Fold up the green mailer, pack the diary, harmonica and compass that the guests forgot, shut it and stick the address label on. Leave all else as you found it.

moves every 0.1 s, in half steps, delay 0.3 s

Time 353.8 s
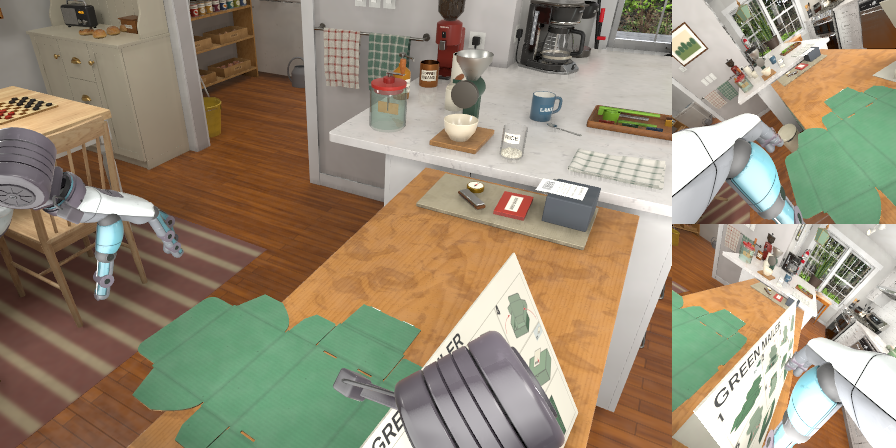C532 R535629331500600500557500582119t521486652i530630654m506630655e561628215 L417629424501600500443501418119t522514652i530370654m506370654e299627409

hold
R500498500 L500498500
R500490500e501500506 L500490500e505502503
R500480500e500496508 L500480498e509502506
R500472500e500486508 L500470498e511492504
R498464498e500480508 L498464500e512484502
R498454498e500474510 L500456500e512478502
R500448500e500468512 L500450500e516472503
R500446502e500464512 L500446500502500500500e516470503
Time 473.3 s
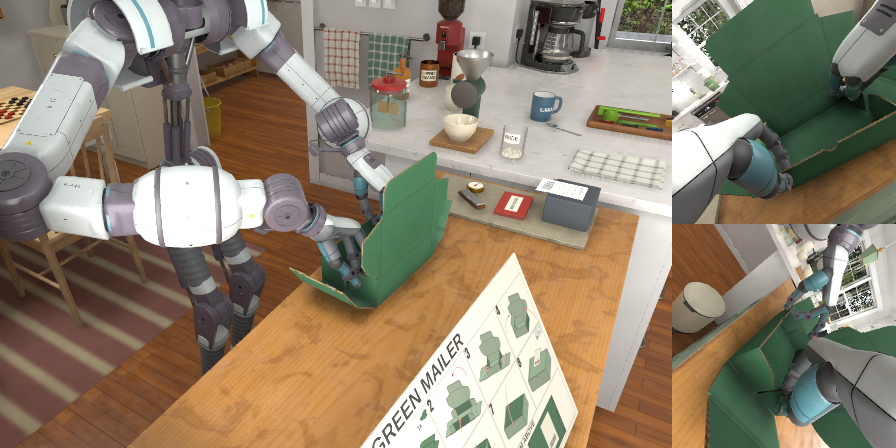C532 R511669467539588472558500581000t521548653i528565655m506566654e368604438 L523666522502600499417502556050t521451653i531434649m506328641e508651646

R503516496t507518494i500481492m500497499
Rt502506499i500493498m500499500
Rt501500500i501500500m500501500
Rt501500500i501501500
Rt501500500i501501500m500501500
R503508495t500500499i500501500m500501500
Rt501497499i500503499m500504500
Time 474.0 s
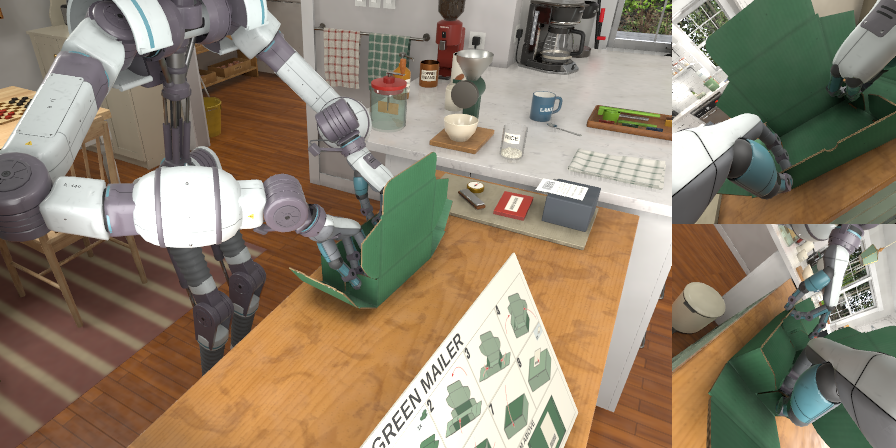C532 R511669468539588472558500581000t520546653i528565655m505567654e368604438 L523666522502600499417502556050t521451653i531434649m506328641e508651646

Rt501493499i500511500m500508499
Rt501490500i501517500m500511500
Rt500489501i502513500m500511501
Rt500489501i501509499m500510501
Rt500489500i501507499m500510500
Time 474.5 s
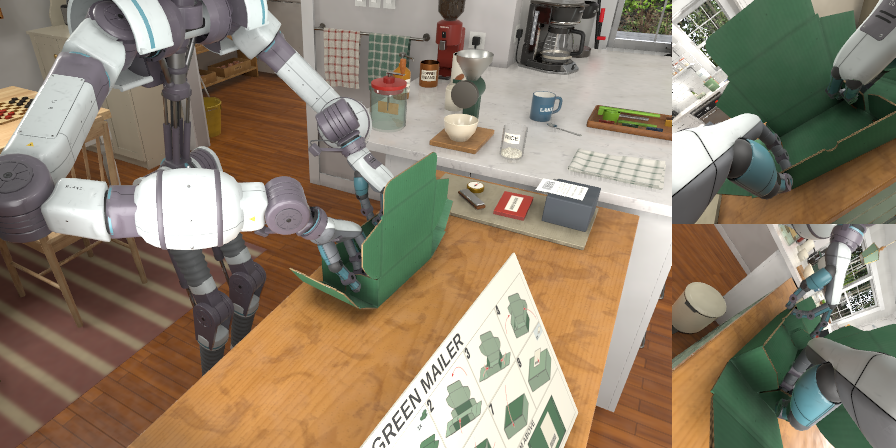C532 R511670467538588472558500581004t521544652i528569655m505570654e368604438 L524666522502600499417502556050t521451653i531434649m506328641e508651646

Rt500488500i500509500m500510500
Rt500488500i500510500m500511500
Rt500489500i500510500m500511500
Rt500494500
Rt500498500
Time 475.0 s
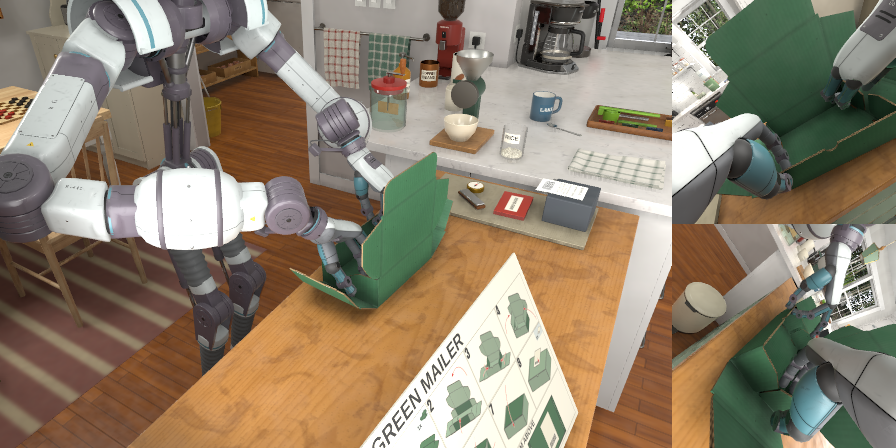C532 R511670467538588472558500581043t521526653i530589654m505589654e368604438 L524666522502600499417502556050t521451653i531434649m506328641e508651646

hold
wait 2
R500494498
R500454498
R500412498502500500500e495462487
R486402487509500508500e491452486
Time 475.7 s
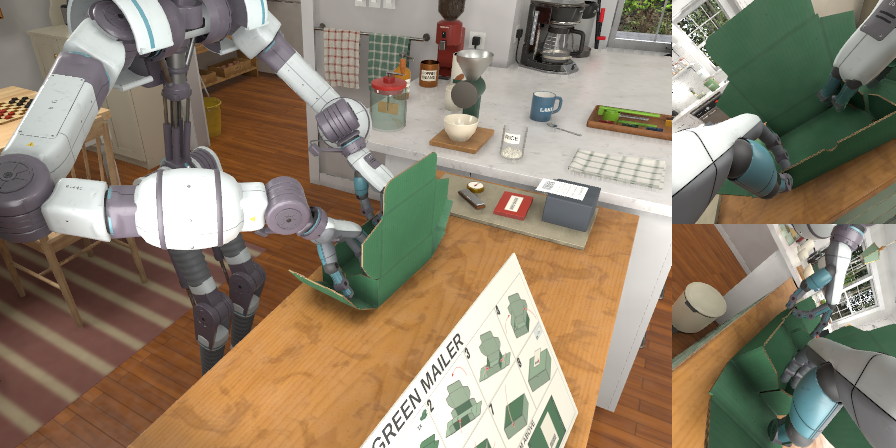C532 R511670467538588472558500581062t521516653i530599654m505600654e368604438 L524666522502600499417502556050t521451653i531434649m506328641e508651646

R468416477515502515500
R454440464522504521500
R442466455527502526500
R435480441532500521500
R431490429534500513500
